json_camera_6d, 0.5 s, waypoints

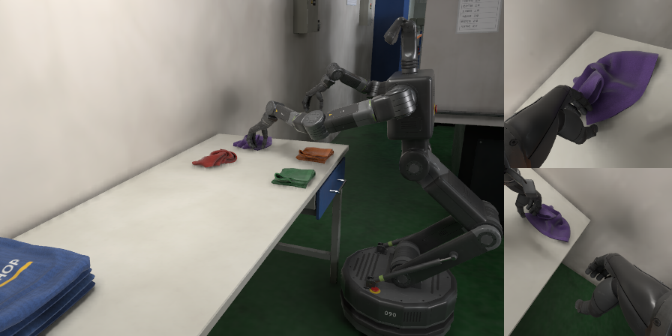R 322 -308 2195, 3 94 33, -91 -11 39, 56, tips 15 11 124, 21 82 125, 4 82 125, -13 83 122, -27 85 109. L 35 -111 2071, 3 94 33, 85 15 -51, 28, tips 15 -25 124, 21 -68 125, 4 -68 125, -12 -69 122, -27 -70 109. Base. Camera 1405, -3 -94 -33
{"right": {"position": [0.322, -0.308, 2.195], "rotation": [-0.406, 0.312, -0.859, -0.913, -0.106, 0.393], "gripper": 0.056, "thumb": [0.015, 0.011, 0.124], "index": [0.021, 0.082, 0.125], "middle": [0.004, 0.082, 0.125], "ring": [-0.013, 0.083, 0.122], "little": [-0.027, 0.085, 0.109]}, "left": {"position": [0.035, -0.111, 2.071], "rotation": [0.530, -0.299, 0.794, 0.847, 0.149, -0.510], "gripper": 0.028, "thumb": [0.015, -0.025, 0.124], "index": [0.021, -0.068, 0.125], "middle": [0.004, -0.068, 0.125], "ring": [-0.012, -0.069, 0.122], "little": [-0.027, -0.070, 0.109]}, "base": [0.000, 0.000, 0.000]}

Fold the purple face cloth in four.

{"right": {"position": [0.322, -0.308, 2.195], "rotation": [-0.406, 0.313, -0.859, -0.913, -0.106, 0.393], "gripper": 0.056, "thumb": [0.015, 0.011, 0.124], "index": [0.021, 0.082, 0.125], "middle": [0.004, 0.082, 0.125], "ring": [-0.013, 0.083, 0.122], "little": [-0.027, 0.085, 0.109]}, "left": {"position": [0.035, -0.106, 2.072], "rotation": [0.529, -0.299, 0.794, 0.848, 0.150, -0.509], "gripper": 0.028, "thumb": [0.015, -0.025, 0.124], "index": [0.021, -0.068, 0.125], "middle": [0.004, -0.068, 0.125], "ring": [-0.012, -0.069, 0.122], "little": [-0.027, -0.071, 0.109]}, "base": [0.000, 0.000, 0.000]}
